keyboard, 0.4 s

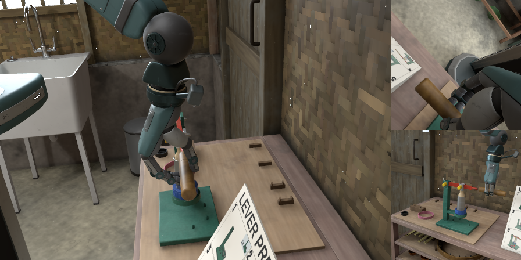R -43 341 564, 48 86 15, -86 50 -9, 20, tips 15 29 124, 23 64 125, 6 64 125. Base. Camera 584, -3 42 91, 100 7 0

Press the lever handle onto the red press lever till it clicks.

> a1 w2 x15 thumb -1 -1 1
